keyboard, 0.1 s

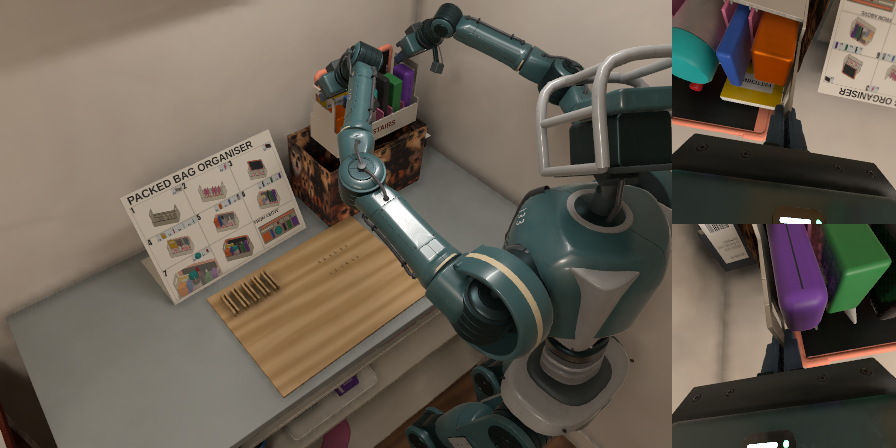R 179 709 1321, -40 74 53, -79 1 -61, 4. L -21 706 1128, -40 74 53, -79 1 -61, 4. Base. Camera 1102, 0 72 70, 100 -1 0

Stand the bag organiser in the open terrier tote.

R> a2 f11 w3 x3 L> a3 f11 w3 x4
